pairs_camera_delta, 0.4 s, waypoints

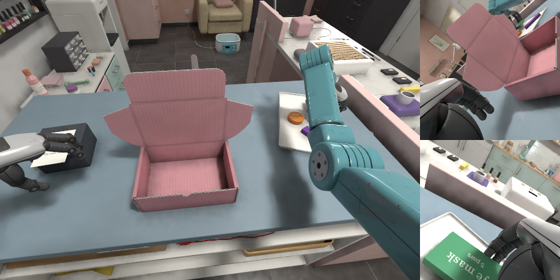R 379 -102 653, 2 52 86, 99 8 -7, 51, tips 15 12 124, 21 78 125, 4 78 125. L -304 60 389, 7 46 89, -62 71 -32, 68, tips 15 -5 124, 21 -88 126, 4 -89 125. Base. Camera 1318, 0 -67 -74

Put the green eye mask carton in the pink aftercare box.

R: position x=-8 y=+14 z=-24 rotation rx=-0.2 ry=+0.1 rz=+0.0 grip=-14 thumb thumb_x=+1 thumb_y=+17 thumb_z=-2 index index_x=-1 index_y=-11 index_z=-2 middle middle_x=+0 middle_y=-3 middle_z=-1 | L: position x=+0 y=+0 z=+0 grip=-1 thumb thumb_x=+0 thumb_y=+0 thumb_z=+0 index index_x=+0 index_y=+0 index_z=+0 middle middle_x=+0 middle_y=+0 middle_z=+0 | base forward=+0 left=+0 turn_left=+0.0
